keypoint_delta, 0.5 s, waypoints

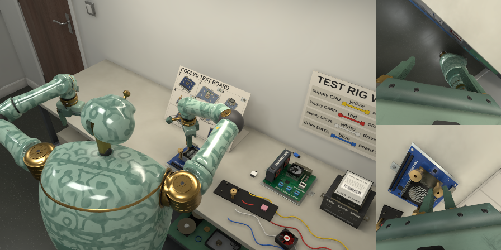R -11 1048 1124, 0 100 0, -21 0 98, 22. L -496 918 1103, 0 100 0, 96 0 -27, 110. Base. Camera 1981, -1 64 77, 100 2 0

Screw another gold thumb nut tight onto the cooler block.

R501500501503501485496501514 L500500500 B500500500
